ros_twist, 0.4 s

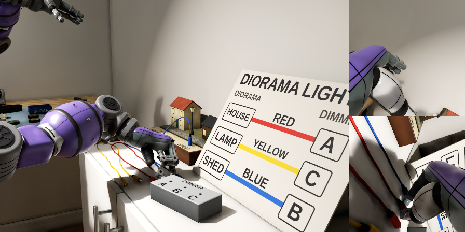R 582 -413 813, 5 -61 -79, 100 -3 9, 0, tips 12 36 125, 16 57 126, 6 44 68, -10 40 60. L 517 139 1211, 59 -54 -60, -74 -66 -13, 96, tips 15 12 123, 21 -106 124, 4 -106 125, -13 -107 122. Base. Camera 163 -1159 1159, 49 84 -22, 86 -51 0

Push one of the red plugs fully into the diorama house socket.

right_twist: {linear: {x: -0.034, y: -0.051, z: 0.096}, angular: {x: 0.01, y: -0.06, z: 0.04}}
right_gripper: {position: 0.000}
right_thumb: {thumb_x: 0.000, thumb_y: -0.004, thumb_z: 0.002}
right_index: {index_x: -0.002, index_y: 0.004, index_z: 0.003}
right_middle: {middle_x: -0.001, middle_y: 0.003, middle_z: -0.008}
right_ring: {ring_x: 0.000, ring_y: 0.003, ring_z: -0.005}
left_twist: {linear: {x: 0.000, y: 0.000, z: 0.000}, angular: {x: 0.00, y: 0.00, z: 0.00}}
left_gripper: {position: 0.096}
left_thumb: {thumb_x: 0.000, thumb_y: 0.000, thumb_z: 0.000}
left_index: {index_x: 0.000, index_y: 0.000, index_z: 0.000}
left_middle: {middle_x: 0.000, middle_y: 0.000, middle_z: 0.000}
left_ring: {ring_x: 0.000, ring_y: 0.000, ring_z: 0.000}
cmd_vel: {linear: {x: 0.000, y: 0.000}, angular: {z: 0.000}}
